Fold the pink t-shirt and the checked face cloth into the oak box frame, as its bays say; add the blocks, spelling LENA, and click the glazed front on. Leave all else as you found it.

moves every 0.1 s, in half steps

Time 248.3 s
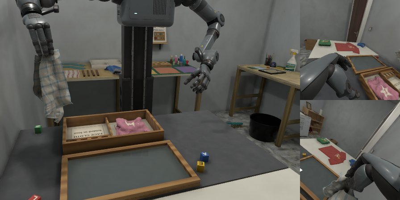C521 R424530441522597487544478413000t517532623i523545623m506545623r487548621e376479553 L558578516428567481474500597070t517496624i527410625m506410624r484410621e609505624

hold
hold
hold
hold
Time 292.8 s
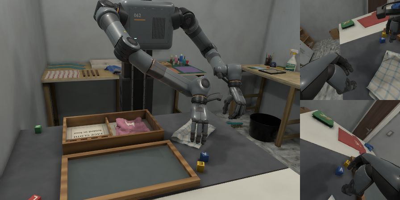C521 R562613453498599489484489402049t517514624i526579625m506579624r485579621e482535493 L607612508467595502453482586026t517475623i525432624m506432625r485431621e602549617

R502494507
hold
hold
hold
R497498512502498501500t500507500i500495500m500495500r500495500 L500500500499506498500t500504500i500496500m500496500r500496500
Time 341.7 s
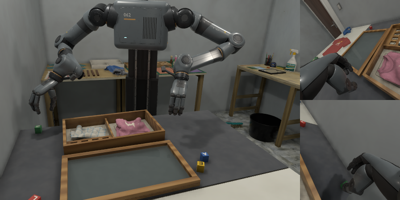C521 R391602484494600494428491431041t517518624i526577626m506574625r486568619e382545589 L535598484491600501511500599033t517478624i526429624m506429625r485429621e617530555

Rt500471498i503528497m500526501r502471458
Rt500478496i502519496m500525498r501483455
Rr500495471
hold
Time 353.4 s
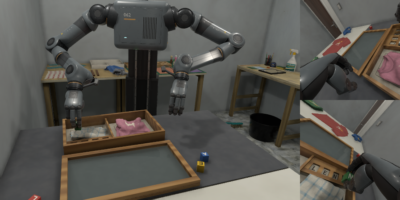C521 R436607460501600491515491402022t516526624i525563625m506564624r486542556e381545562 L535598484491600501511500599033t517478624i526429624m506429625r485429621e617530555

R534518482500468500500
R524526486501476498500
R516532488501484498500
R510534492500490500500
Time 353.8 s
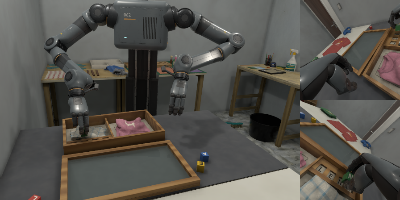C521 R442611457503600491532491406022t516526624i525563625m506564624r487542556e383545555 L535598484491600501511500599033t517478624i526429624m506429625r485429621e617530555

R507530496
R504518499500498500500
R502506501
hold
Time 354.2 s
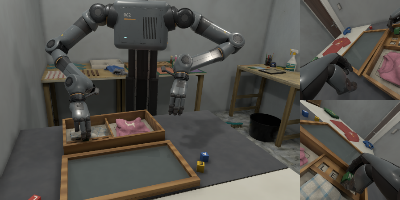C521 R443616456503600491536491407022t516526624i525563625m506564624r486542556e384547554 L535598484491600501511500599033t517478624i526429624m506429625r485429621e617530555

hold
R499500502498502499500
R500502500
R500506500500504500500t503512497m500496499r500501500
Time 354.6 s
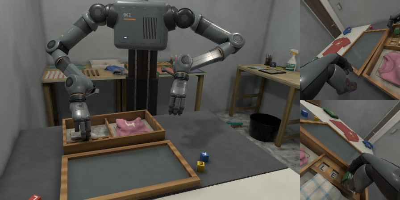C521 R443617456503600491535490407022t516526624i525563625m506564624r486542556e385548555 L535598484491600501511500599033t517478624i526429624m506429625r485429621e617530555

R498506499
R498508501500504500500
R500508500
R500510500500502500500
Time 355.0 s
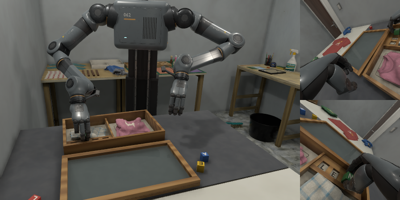C521 R443619456503600491532490406022t518526624i525563625m506564624r486543556e386549556 L535598484491600501511500599033t517478624i526429624m506429625r485429621e617530555

R500510500
R499510502
R499512502
R499514502
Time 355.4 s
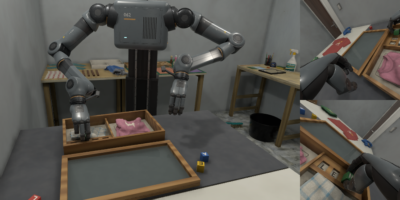C521 R443619456503599490532490406021t517526624i525563625m506564624r486543556e386550556 L535598484491600501511500599033t517478624i526429624m506429625r485429621e617530555

R499514502
hold
R499514502
hold
R502514501
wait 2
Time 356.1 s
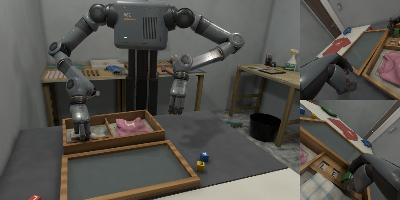C521 R443619456503599489532489406021t517526624i525563625m506564624r486543556e387550556 L535598484491600501511500599033t517478624i526429624m506429625r485429621e617530555

R501508502
R501502502504498501500
R500500500501498502500
R498500501499500504500t501512497
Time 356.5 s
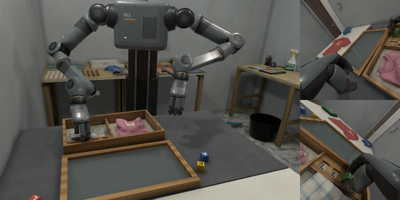C521 R443619456502599490533490406021t518526624i525563625m506564624r486543556e386550556 L535598484491600501511500599033t517478624i526429624m506429625r485429621e617530555

R498502501499500504500
R499506502499500504500
R500506500
R500508500
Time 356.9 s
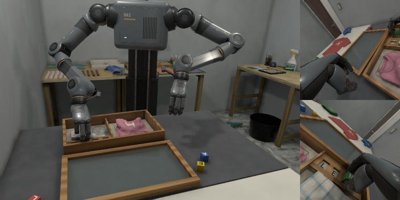C521 R443619456500599489533490406021t517526623i525563625m506564624r486543556e387550556 L535598484491600501511500599033t517478624i526429624m506429625r485429621e617530555

hold
hold
R500500500e494492492
R500496500e492490492
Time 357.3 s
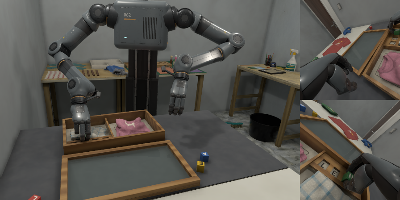C521 R443620456500599489533490406021t517526623i525563625m506564624r486543556e386550556 L535598484491600501511500599033t517478624i526429624m506429625r485429621e617530555

Re497494495
hold
R500498500502500501500
hold
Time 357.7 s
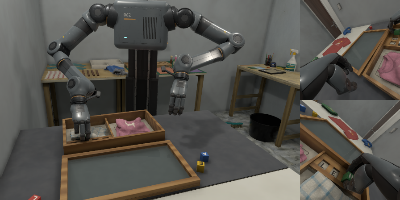C521 R443619456500599490533491406022t517526623i525563625m506564624r486543556e386549555 L535598484491600501511500599033t517478624i526429624m506429625r485429621e617530555

hold
hold
R501500498
R501502498
hold
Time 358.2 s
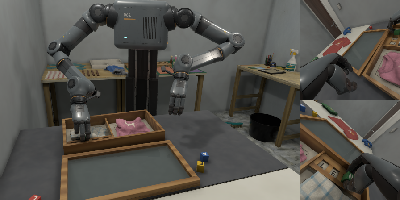C521 R443619456500599490533491406021t517526623i525563625m506564624r486543556e386549555 L535598484491600501511500599033t517478624i526429624m506429625r485429621e617530555

R500504500
R500506500
R500508500
R500510500
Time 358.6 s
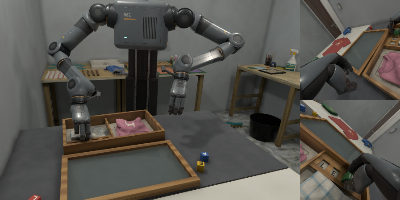C521 R443620456500599489533490406021t517525623i525563625m506563624r486543556e386550555 L535598484491600501511500599033t517478624i526429624m506429625r485429621e617530555

hold
hold
R500504500t500512497
R499502502
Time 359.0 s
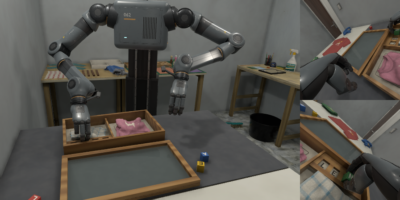C521 R443620456500599489533490406021t517525623i525563625m506563624r486543556e386550555 L535598484491600501511500599033t517478624i526429624m506429625r485429621e617530555

hold
hold
hold
R500502500t499493500i500499500m500499500
Ri500499500m500499500
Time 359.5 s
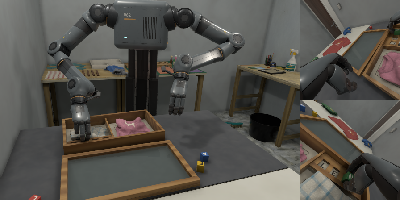C521 R443620456500599490533490406024t516523623i525563625m506563624r486543556e386550555 L535598484491600501511500599033t517478624i526429624m506429625r485429621e617530555

Rt499492500m500501500
R500500500t499493500i500501500m500501500
Rt500499500m500501500
Rt500503500
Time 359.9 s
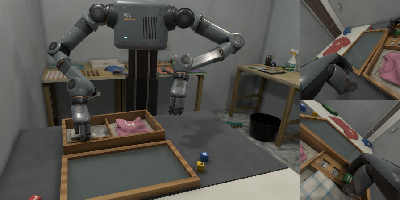C521 R443620456500600490533491406030t515516623i525563625m506563624r486543556e386550555 L535598484491600501511500599033t517478624i526429624m506429625r485429621e617530555

hold
Ri500499500
hold
hold
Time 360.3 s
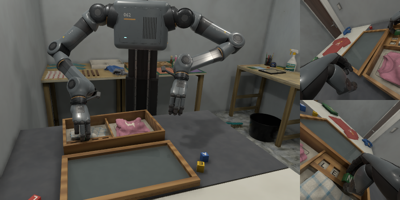C521 R443620456500600490533491406027t515520623i525563625m506563624r486543556e386550555 L535598484491600501511500599033t517478624i526429624m506429625r485429621e617530555

Rt501506500
hold
hold
Rt501507500
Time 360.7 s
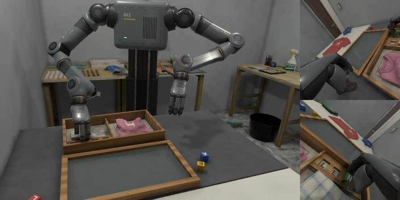C521 R442620456500600490533491406024t516523624i525563625m506563624r486543556e386550555 L535598484491600501511500599033t517478624i526429624m506429625r485429621e617530555

hold
Rt502508499
Rt502508499i500499500
Rt502508498
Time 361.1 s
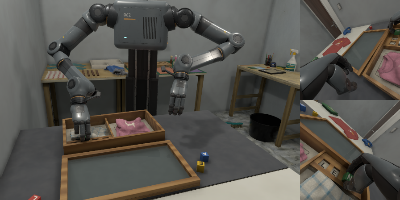C521 R442620456499600490533491406023t517525624i525564626m506564624r486543556e386549555 L535598484491600501511500599033t517478624i526429624m506429625r485429621e617530555

Ri500499500
hold
hold
Rt499493500i500502500
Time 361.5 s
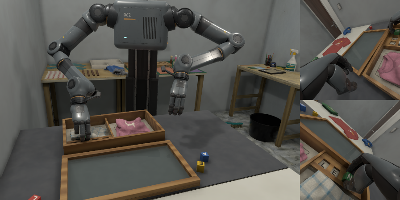C521 R442620456499600490533491406023t517526624i525565626m506565624r486543556e386549555 L535598484491600501511500599033t517478624i526429624m506429625r485429621e617530555

Ri500503500
Rt499492500
Rt499494500i500501500m500501500
Rt500499500i500499500
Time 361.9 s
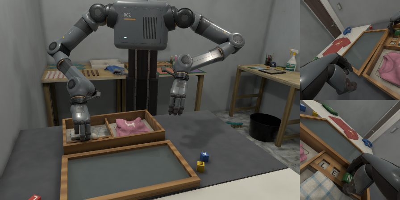C521 R443620456500600490533491406032t516517624i525568626m506563624r486543556e386550555 L535598484491600501511500599033t517478624i526429624m506429625r485429621e617530555

Rt500501500
Rt500502500
Rt500502500
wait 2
R500494500
R501488498
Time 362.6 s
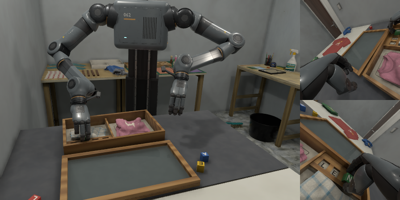C521 R443619456500600490533491406029t516519624i525567626m506564624r486543556e386549555 L535598484491600501511500599033t517478624i526429624m506429625r485429621e617530555

R501482498
R500478500i500502500
R500472500
R498470499t500501500i500502500
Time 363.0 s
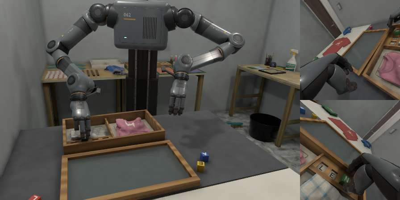C521 R443615456500600490533491406030t516520624i525568626m506564624r486543556e384547555 L535598484491600501511500599033t517478624i526429624m506429625r485429621e617530555

R499470498i500502500
R501474498i500502500
R500480500i500502500
R499486502i500502500
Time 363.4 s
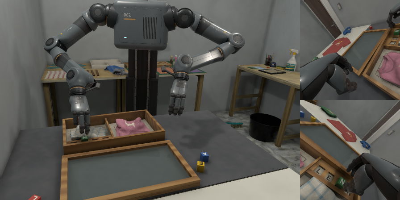C521 R443609455500600490533491406030t516520624i526570626m506564624r486543556e383545554 L535598484491600501511500599033t517478624i526429624m506429625r485429621e617530555

hold
R500498500
hold
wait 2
B500500501
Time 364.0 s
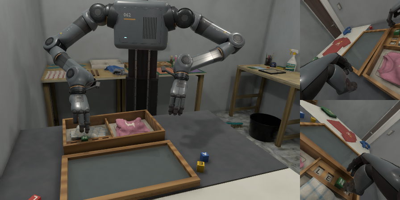C521 R443608456500600490533491406031t516520624i526571626m506564624r486543556e382544554 L535598484491600501511500599033t517478624i526429624m506429625r485429621e617530555

R498500501 L502500501 B500500503
R495500503 L506500502 B500500506
R493500502500502500500 L507500504500498500500 B500500509
R493500504 L507500504 B500500511
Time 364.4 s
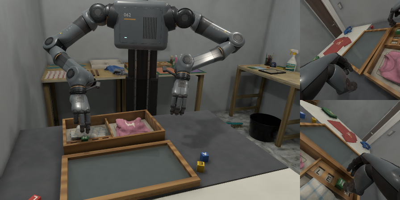C521 R443608455500600490534491406031t516520624i526571626m506564624r486543556e382544553 L538598484491600501509500600033t517478624i526429624m506429625r485429621e618530558

R488500505500504500500 L507500504500498500500 B500500512
R482498506 L507500504500498500500 B500500513
R477498508500504500500 L505500503500498500500 B500500515
R477500510500506500500 L504500501 B500500517
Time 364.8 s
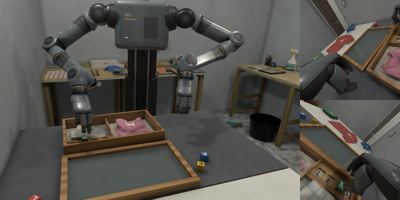C521 R445608454500600490535491407031t516520624i526571626m506564624r486543556e382543551 L543598487491600501503500600033t517478624i526429624m506429625r485429621e619529563

R474502512500506500500 L506500502500498500500 B500500519
R470500511500506500500 L505500503 B500500520
R468500512500508500500 L505498503 B500500521
R465500514500508500500 L503500503500498500500 B500500522
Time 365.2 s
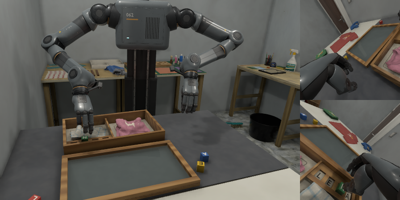C521 R447608454500600490536491407031t516520624i526571626m506564624r486543556e382541549 L549598490491600500497500600033t517478624i526429624m506429625r485429621e621528572

R461500515500508500500 L503500503 B500500523
R460500516500508500500 B500500523
R459500516500510500500 L502500501 B500500523
R459500516500510500500 B500500524
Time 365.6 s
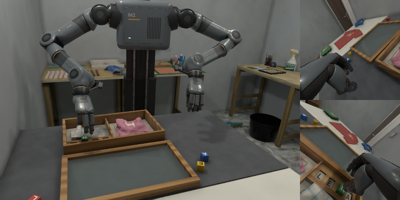C521 R447608454500599490536490407031t516520624i526571626m506564624r486543556e381538547 L556598494491600499490500599033t517478624i526429624m506429625r485429621e622527581

R457498515500510500500 L502500501 B500500524
R459500516500510500500 B500500524
R456500517499508502500 B500500523
R456500517500508500500e483476525 B500500523
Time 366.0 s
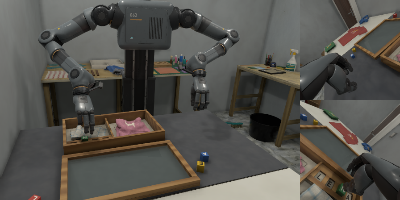C521 R448608454500599490536490407031t516520624i526571626m506564624r486543556e381535545 L564598500491600499482500598033t517478624i526429624m506429625r485429621e622527590

R457500515500510500500e484476523 B500500523
R459500514500510500500e487482526 L498500499 B500500522
R459500514500508500500 B500500520
R460500516500508500500 L497500497 B500500519
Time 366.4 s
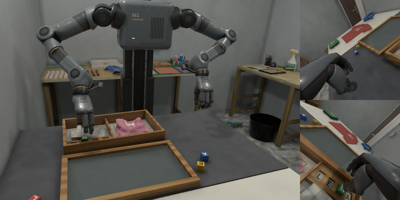C521 R447608454501599490536490407031t516520624i526571626m506564624r486543556e381530543 L569598504491600498475500597033t517478624i526429624m506429625r485429621e621527598

R463500515500508500500 L497500497500502500500 B500500518
R463500513499508502500 L497500497 B500500516
R466502512499508502500 L497500497 B500500514
R470500513500508500500 L495500497500502500500 B500500512
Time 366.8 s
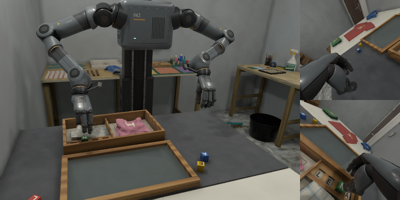C521 R446608454500599489535490407031t516520624i526571626m506564624r486543556e381528543 L572598507492600498471500596033t517478624i526429624m506429625r485429621e620528604

R474500512500506500500 L495500495 B500500511
R477500508500504500500 L495498495 B500500509
R481500508500504500500 L495498495500502500500 B500500507
R484500506 L493500494 B500500504
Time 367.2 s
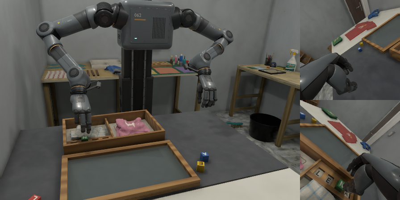C521 R445608455500599490534490407031t516520624i526571626m506564624r486543556e381526543 L574598508492600498470500595033t517478624i526429624m506429625r485429621e620529606

R486500505500504500500 L493500494500502500500
R489500503 L495500497
R493502504 L497500497500502500500
R495500503 L497500497
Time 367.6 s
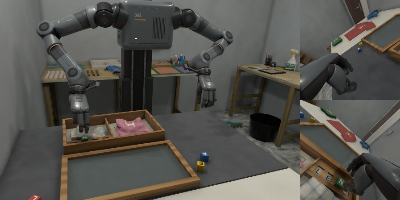C521 R443608456500599490533490406031t516520624i526571626m506564624r486543556e380525545 L573598507492600498471500596033t517478624i526429624m506429625r485429621e619530605

hold
hold
L500500500
R500498500 L500502500
Re496500499 L500508500e500508500
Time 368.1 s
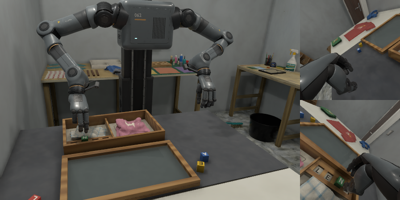C521 R442608456500599489533490406031t516520624i526571626m506564624r486543556e380525545 L572598507492600498471500596033t517478624i526429624m506429625r485429621e619531605

Re494502498 L500516500e500516500
Re493502496 L500524500e500524500
Re491500496 L500530500e500530500
R499498498e491502496 L500534500e500536500
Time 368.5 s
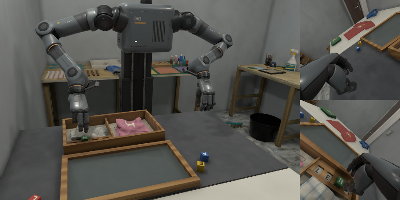C521 R442608456500599489533490406031t516520624i526571626m506564624r486543556e379526545 L572603507491600498471500596033t517478624i526429624m506429625r485429621e619536605

Re491500496 L500536500e500538500
Re493500494 L500538500e500538500
Re495500495 L502538501e502536501
Re495502497 L502534501e502534501
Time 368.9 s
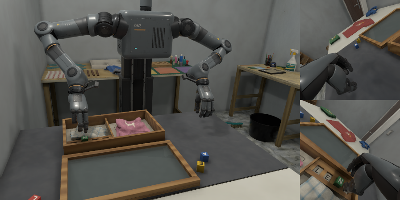C521 R442608456500599490533490406031t516520624i526571626m506564624r486543556e377526544 L572612507492600498471500596033t517478624i526429624m506429625r485429621e619544605

Re497502497 L500526500e500528500
R500500500e499502498 L500520500e500522500
Re498500501 L498516499
hold
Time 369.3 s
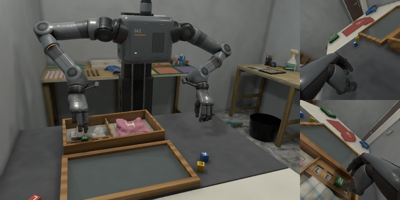C521 R442608456500599490533490406031t516520624i526571626m506564624r486543556e377526544 L572617507492600498471500596033t517478624i526429624m506429625r485429621e620549605

hold
hold
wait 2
Rt500497500i500504500m500498499
Rt500488501i501515501m500487488r500499501
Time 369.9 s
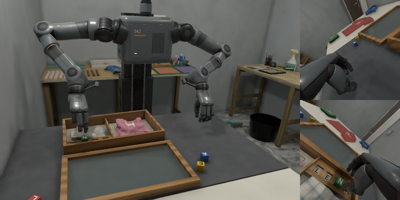C521 R442608456500599490533490406032t516520624i526572626m506564624r486543556e377526544 L572617507492600498471500596033t517478624i526429624m506429625r485429621e619550605

Rt501480501i503526500m500480471r500498504
Rt501472499i503527498m500482458r500499505
Rt501478497i502516497m500493465r500498507
Ri501509497m500500482r500498507
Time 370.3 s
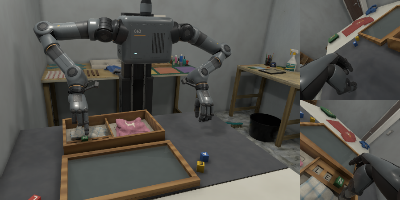C521 R442608456500599490533490406063t517492623i529601625m506543582r487541561e377526544 L572617507492600498471500596033t517478624i526429624m506429625r485429621e619550605

Rt500495498m500501493r500499505
hold
hold
Rt500499500
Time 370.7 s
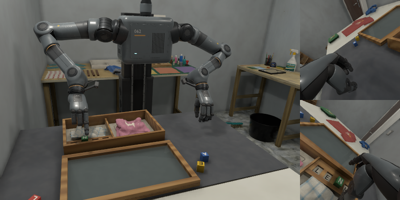C521 R442608456500599490533490406069t517487622i529601625m506544575r487540566e377526544 L572617507492600498471500596033t517478624i526429624m506429625r485429621e619550605

hold
hold
hold
R498500485500504500500t500504501i500498500
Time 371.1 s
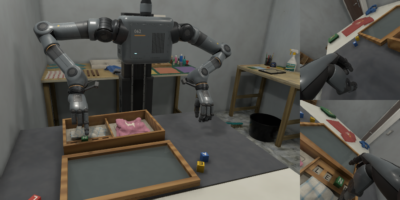C521 R442608456500599490533490406069t517487622i529601625m506544575r487540566e377526544 L572617507492600498471500596033t517478624i526429624m506429625r485429621e619550605

R494502469500508500500t500510502i499492500
R490502450501514498500t500511502i499491500
R486502434501518498500t500513501i499493499
R485502424501520498500t500512500i499493499
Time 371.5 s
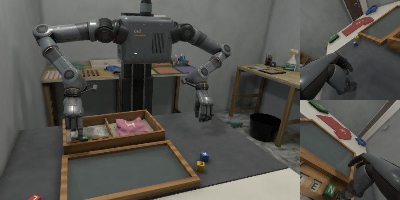C521 R440608444500599490522490403050t517501624i528590625m506544575r487540566e378529537 L572617507492600498471500596033t517478624i526429624m506429625r485429621e619550605

R485502417501522498500t500510500i499490500
R485502415500522500500t500510500i499490500
R484504413500522500500t500510500i499490500
R483504415501522498500t500502500i500498500m500500499
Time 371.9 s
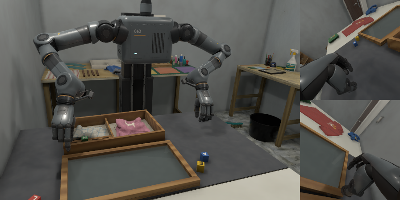C521 R436609425500600491505491401032t517513624i526578625m506544575r487540566e383538527 L572617507492600498471500596033t517478624i526429624m506429625r485429621e619550605

R485504415501522498500t500498500i500499500m500500499
R485506415500522500500t500500499i500498500m500499500
R485506415500524500500t500502500m500500501e545538448
R483510415498524501500t500504500e552534445
